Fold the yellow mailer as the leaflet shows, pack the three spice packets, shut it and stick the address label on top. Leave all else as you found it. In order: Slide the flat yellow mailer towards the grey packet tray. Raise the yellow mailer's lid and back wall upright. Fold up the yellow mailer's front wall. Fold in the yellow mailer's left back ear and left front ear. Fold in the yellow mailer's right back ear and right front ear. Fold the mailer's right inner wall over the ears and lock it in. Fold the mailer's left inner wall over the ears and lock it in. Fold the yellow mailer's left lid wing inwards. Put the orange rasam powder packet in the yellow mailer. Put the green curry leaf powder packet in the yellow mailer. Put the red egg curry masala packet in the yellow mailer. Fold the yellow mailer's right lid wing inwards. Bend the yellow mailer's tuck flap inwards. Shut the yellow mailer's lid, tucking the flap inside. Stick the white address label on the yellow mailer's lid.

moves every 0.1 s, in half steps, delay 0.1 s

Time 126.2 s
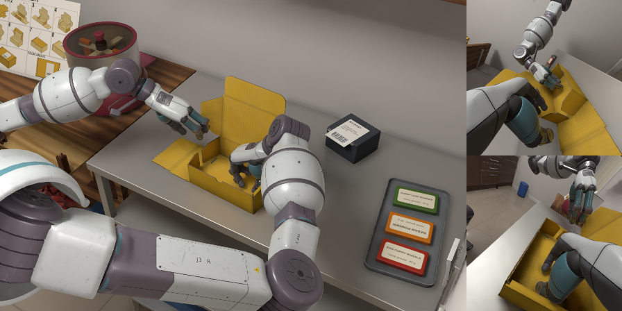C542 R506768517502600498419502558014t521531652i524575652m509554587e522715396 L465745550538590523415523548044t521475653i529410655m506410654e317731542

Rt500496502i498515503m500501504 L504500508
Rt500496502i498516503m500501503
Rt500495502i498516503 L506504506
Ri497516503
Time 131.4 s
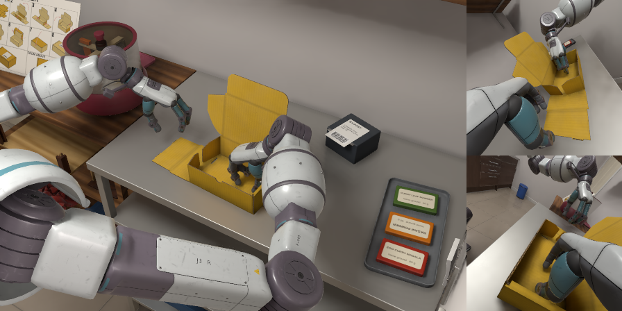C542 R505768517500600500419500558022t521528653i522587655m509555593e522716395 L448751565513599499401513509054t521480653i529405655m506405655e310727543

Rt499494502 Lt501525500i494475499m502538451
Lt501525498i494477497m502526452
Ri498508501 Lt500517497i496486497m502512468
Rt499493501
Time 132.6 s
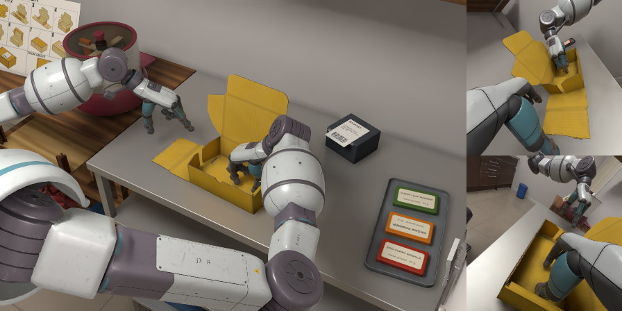C542 R505767518500600500419500559024t521528653i522590655m509555593e522716395 L448754565513599499401513510066t522499653i521381655m508446593e310729542

Ri499502500 L506522506500504500500t500490499i500508499
L507522504t500490495i500510500
Rt499493500 L507524504499504502500t501489488i500510498
Ri499501500 L505524503499506502500i500510492
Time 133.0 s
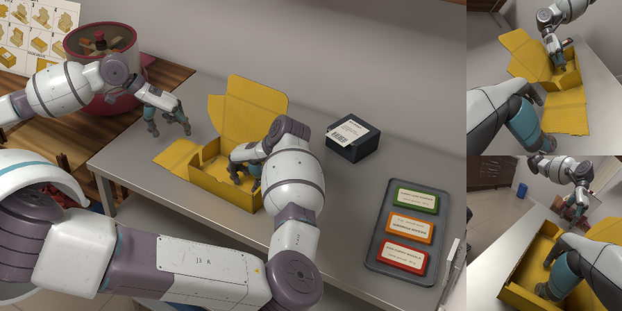C542 R505767518500600500419500559024t521528653i522590655m509555593e522716396 L448758565514599499402514512049t522488652i522390655m508446593e310729542

L505522503t500500497i502510486
Ri499501501 L505522503500504500500t501500497i501504492
L505524503500506500500t501498496i501502495
Rt499495502 L503524502500506500500t501495492i501503493
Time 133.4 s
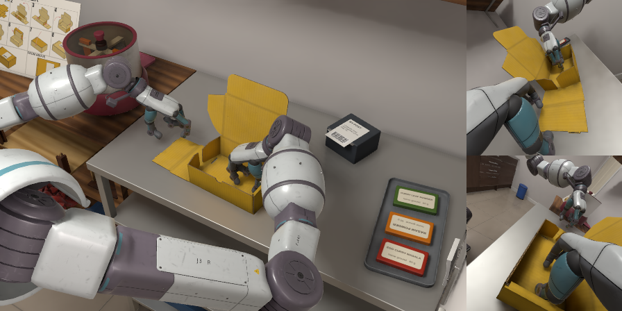C542 R505768518499600500419499559025t521527652i522590654m509555593e522716395 L449761565513599498402514515037t523482644i523403643m508446593e311730541

L504524501500506500500t500498497i501502497
Ri500501500 L504522501499508502500
L504522501499510502500
Rt499495501 L506524502
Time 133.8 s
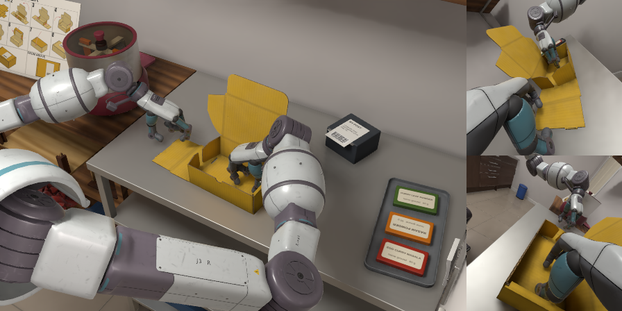C542 R505767518499600500419499559024t521527653i522590655m509555593e522716395 L449766565513599497403514521033t523479638i524405640m508446593e312731541

Ri499500500 L506528502
Ri500499500 L506528502
L506524502
L506516502
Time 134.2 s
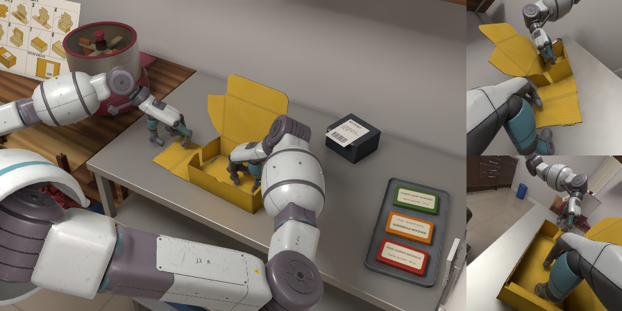C542 R505767518500600500419500559025t521527653i522589655m509555593e522716395 L449770564513599497404514523033t523479639i524405640m508446593e313733540

Rt499496501 L505510503
Lt500501500
Ri500499500
Rt499497501
Ri500498500 L510510499
L515510496t500501501
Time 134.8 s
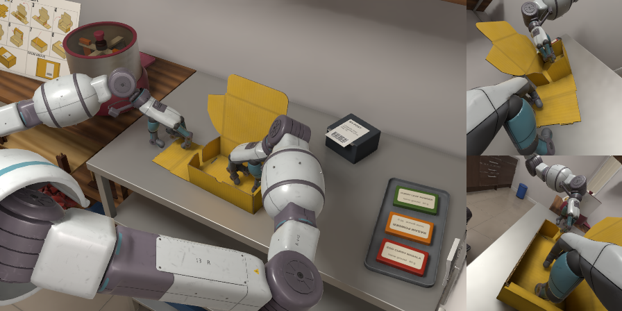C542 R505767518500600500419500559025t521527653i522589655m509555593e522716395 L449771564513599497404513523033t523479638i524405640m508446593e313733540

L519508493
Rt499498501 L519508493
L516506498486500503500t501501501
Ri500497500 L511504505470502506500
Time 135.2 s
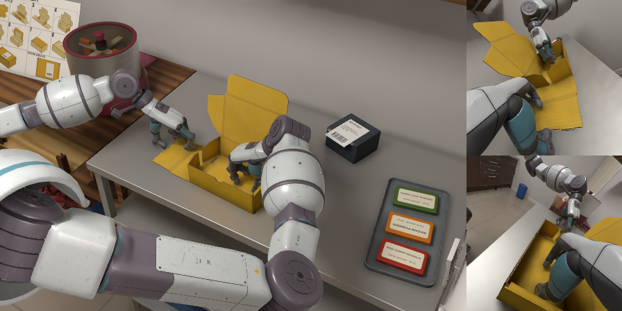C542 R505767518500600500419500559025t521527653i522589655m509555593e522716395 L451771563513599497403513523033t522479638i524405640m508446593e315734539

Rt499498501 L509506508463508509500t502501501
L508506506465518510500
L509504497476534508500
L507504490489550505500t502500501
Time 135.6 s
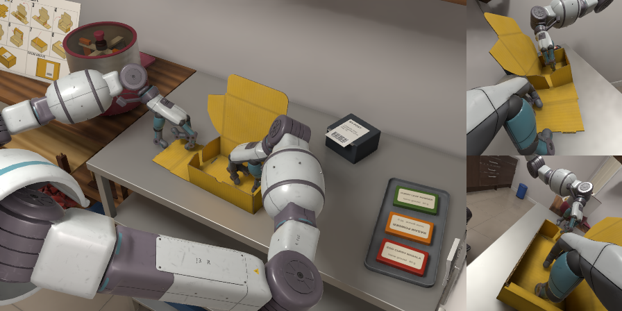C542 R505767518500600500419500559024t521527653i522589655m509555593e522716395 L452771562506597474404513526034t523480639i524405640m508446593e324733542

Rt499499500i500497499 L505504484497560501500t501500500
L503504485499562502500
Ri500496499 L504500491499546502500
L506496494499526502500t500499500
